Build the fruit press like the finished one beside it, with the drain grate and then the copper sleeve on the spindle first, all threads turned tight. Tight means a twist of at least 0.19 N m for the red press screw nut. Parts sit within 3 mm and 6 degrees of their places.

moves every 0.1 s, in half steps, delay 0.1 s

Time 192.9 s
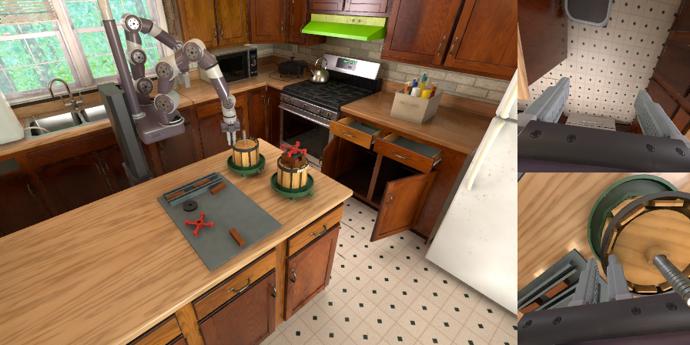C535 R462675577498600499598502519016e430556579 L380629696500600500439501579094e333534660

R498496500
R498486500
R498474500
R496470499
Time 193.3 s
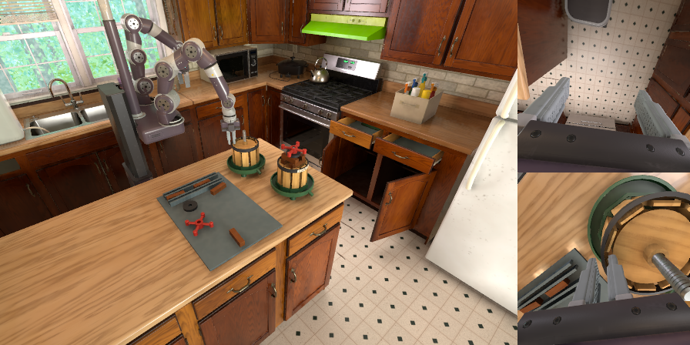C535 R462673577498600499598502519016e429555579 L380629696500600500439501579094e333534660

R495472495500498500500
R486478480500496500500
R476486462500492502500
R460492438500486502500
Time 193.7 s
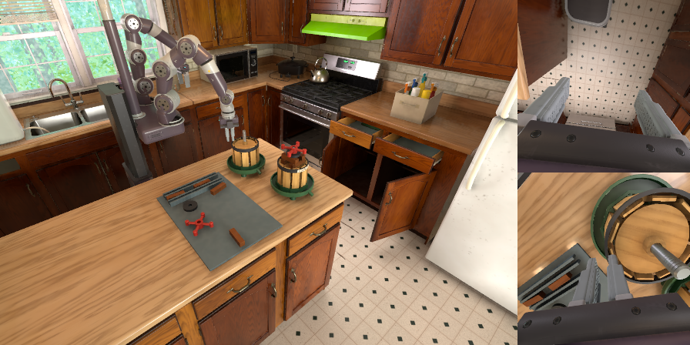C535 R461668574499600500598502521016e425552578 L380629696500600500439501579094e333534660

R450498421500482500500
R443508414500480500500
R439518417500480500540
R433534422500480500540
